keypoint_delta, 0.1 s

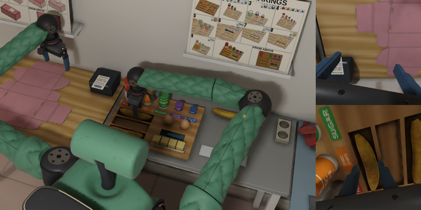R -87 1286 1175, -3 100 3, -33 2 -94, 38. L -446 1116 1298, 0 100 0, -85 0 52, 110. Camera 1359, 0 73 68, 100 -1 0

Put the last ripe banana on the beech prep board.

R545487490495498519486500497 L501500500
